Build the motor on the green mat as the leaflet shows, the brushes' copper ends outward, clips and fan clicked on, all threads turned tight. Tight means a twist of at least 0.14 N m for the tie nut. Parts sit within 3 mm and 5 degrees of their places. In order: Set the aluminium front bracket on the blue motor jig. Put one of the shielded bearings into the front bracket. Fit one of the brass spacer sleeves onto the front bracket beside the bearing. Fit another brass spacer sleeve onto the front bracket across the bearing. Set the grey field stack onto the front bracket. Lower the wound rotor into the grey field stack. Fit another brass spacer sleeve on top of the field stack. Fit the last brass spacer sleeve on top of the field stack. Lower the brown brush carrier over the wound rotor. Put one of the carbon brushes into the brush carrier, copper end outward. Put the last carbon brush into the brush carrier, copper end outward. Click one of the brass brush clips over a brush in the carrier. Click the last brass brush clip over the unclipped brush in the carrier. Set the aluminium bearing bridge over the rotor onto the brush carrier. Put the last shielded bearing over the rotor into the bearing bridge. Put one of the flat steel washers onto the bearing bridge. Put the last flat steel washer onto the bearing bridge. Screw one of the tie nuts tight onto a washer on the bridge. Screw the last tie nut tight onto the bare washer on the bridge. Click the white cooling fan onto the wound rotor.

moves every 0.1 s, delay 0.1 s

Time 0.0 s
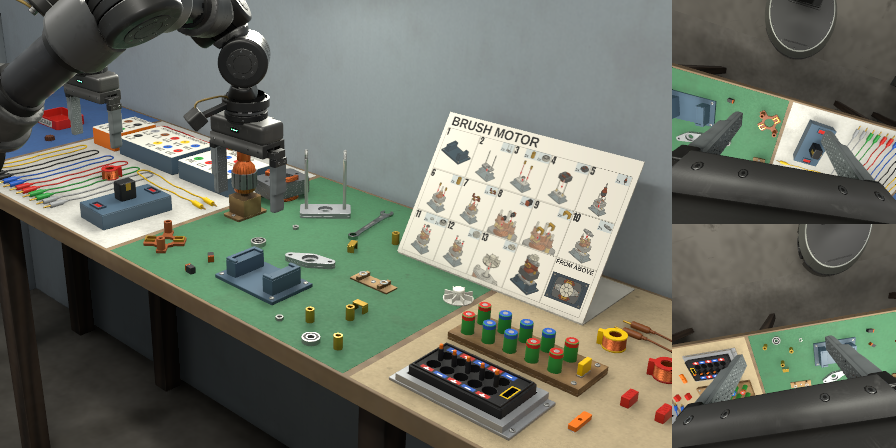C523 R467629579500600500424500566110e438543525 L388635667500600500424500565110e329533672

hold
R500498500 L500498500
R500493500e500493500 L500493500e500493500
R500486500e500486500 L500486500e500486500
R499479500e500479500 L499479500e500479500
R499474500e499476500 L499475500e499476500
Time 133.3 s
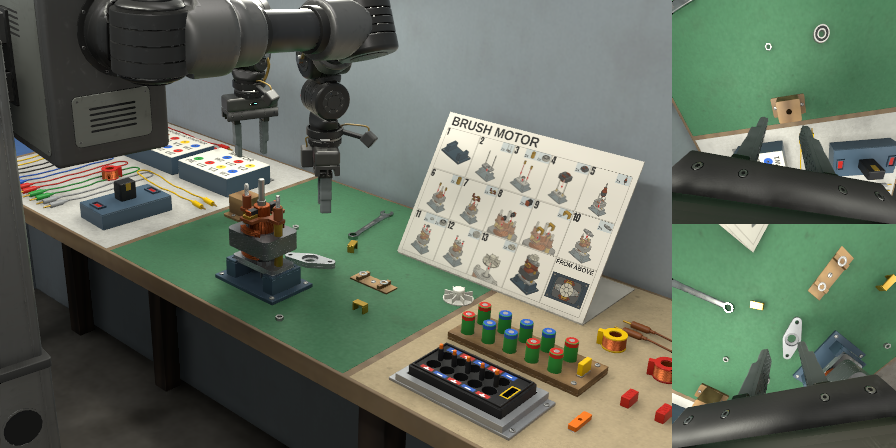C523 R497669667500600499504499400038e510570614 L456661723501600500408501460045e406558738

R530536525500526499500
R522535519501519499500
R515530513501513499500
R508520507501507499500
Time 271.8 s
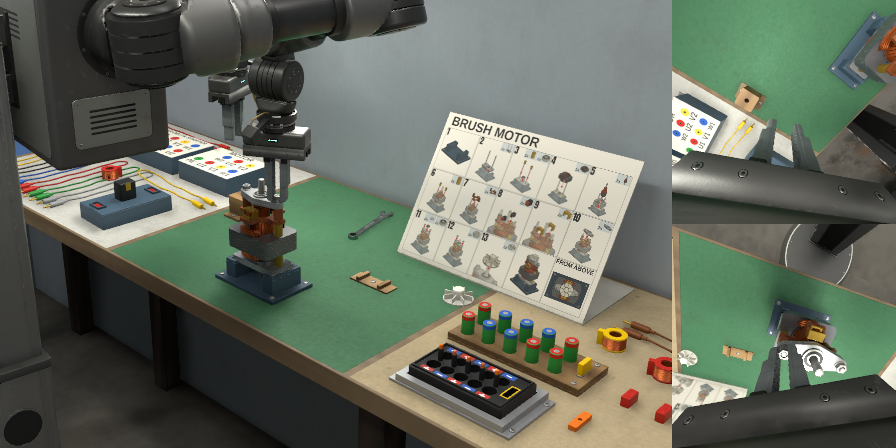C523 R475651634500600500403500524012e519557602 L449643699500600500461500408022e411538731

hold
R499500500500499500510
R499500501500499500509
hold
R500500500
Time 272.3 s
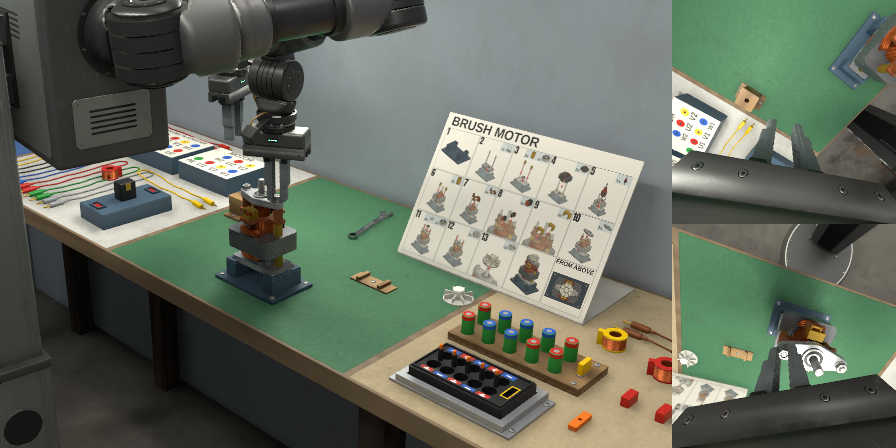C523 R475651634500600500403500524012e519557602 L449643699500600500461500408022e411538731

R500500499500497500500
R501500499500478500500
R500500499500455500500e498494502
R500500500500440500500
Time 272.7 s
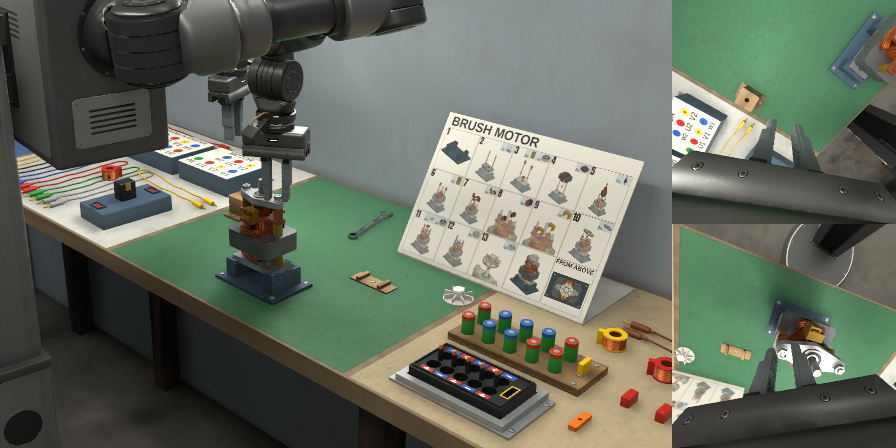C523 R474651634500600500401500515021e519557602 L449643699500600500461500408022e411538731

R499499500500436500500
R500499500500437500500
R500500500500436500500e498494502
R501500500500436500500
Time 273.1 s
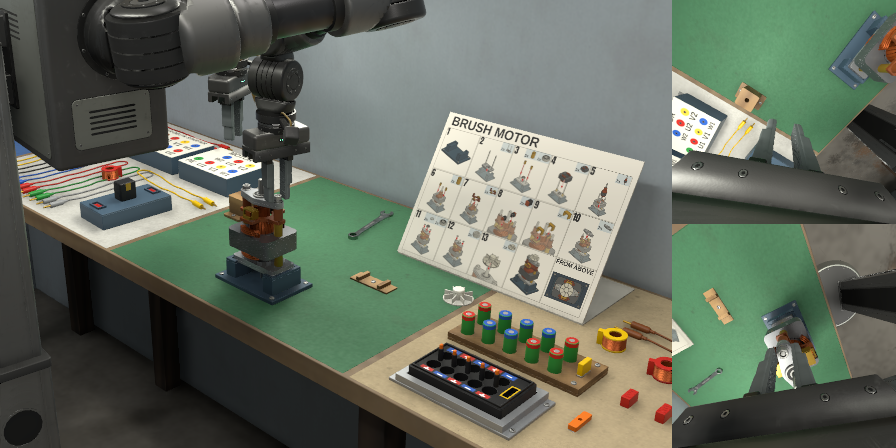C523 R474651634500600500417500445021e519555603 L449643699500600500461500408022e411538731

R500500500500436500500
R500499500500436500500e498494502
R500500500500436500500
R500499500500436500500
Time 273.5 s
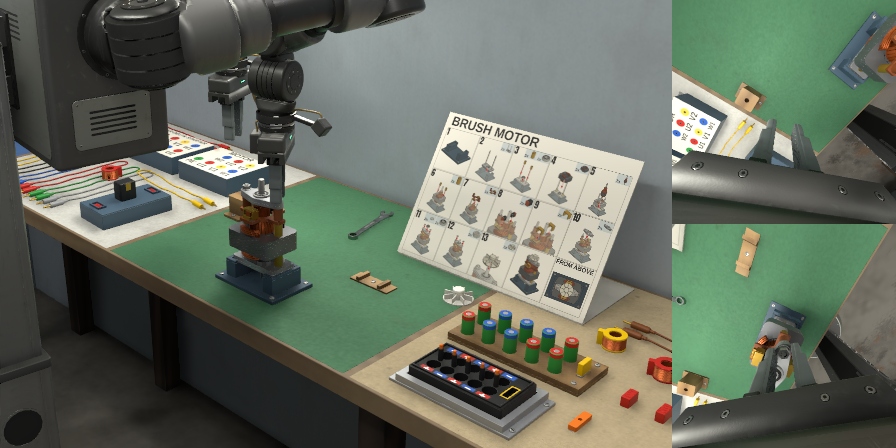C523 R474651634500600500488500401021e518553603 L449643699500600500461500408022e411538731

R499500500500436500500e498495502
R500500500500436500500
R500500499500436500500
R500499500500436501500e498494501
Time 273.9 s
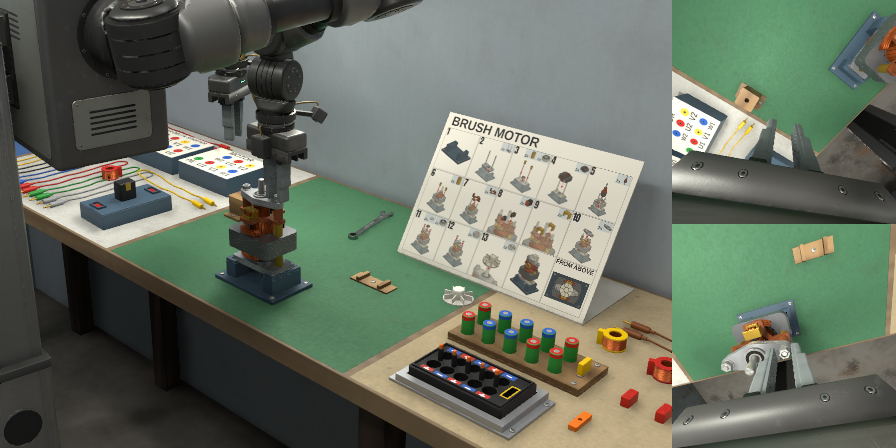C523 R474651634500600500576499435021e517551604 L449643699500600500461500408022e411538731

R500499500500436500500
R500500500500436500500
R500500499500436500500
R500500500500436500500e499494501
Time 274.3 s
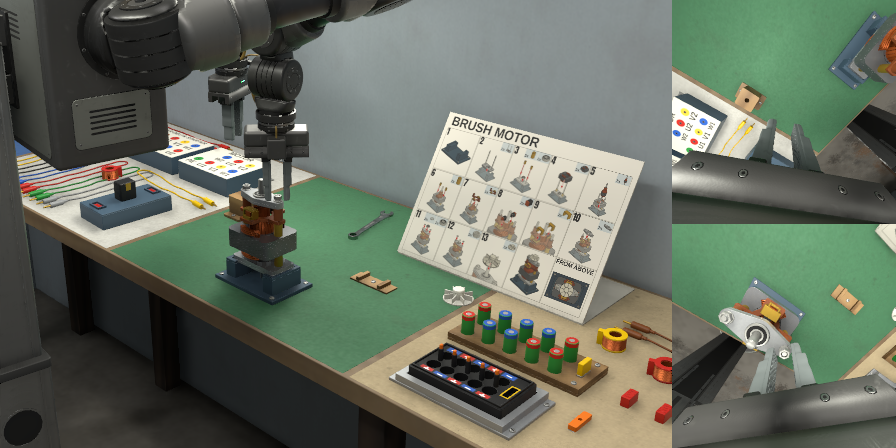C523 R475651634500600500600500506021e516549605 L449643699500600500461500408022e411538731

R500500500500436500500
R500500500500436500500
R500500500500436500500e498494501
R500499500500436500500
